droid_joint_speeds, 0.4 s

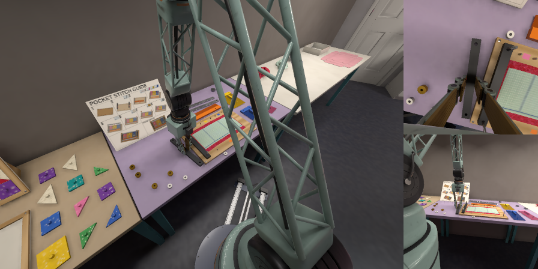R joints -17 35 131 0 14 -15, 569 168 30, 0 0 -100, 55 -84 0, 27. Torso joints 37. Base. Head -13 48. Camera 57 192 705, 66 -15 -74, -23 -97 0

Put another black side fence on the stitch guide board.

[0.01, -0.23, -0.05, 0.01, 0.28, -0.02, 1.00, 0.000, 0.000, 0.000, 0.000, 0.00, 0.00]
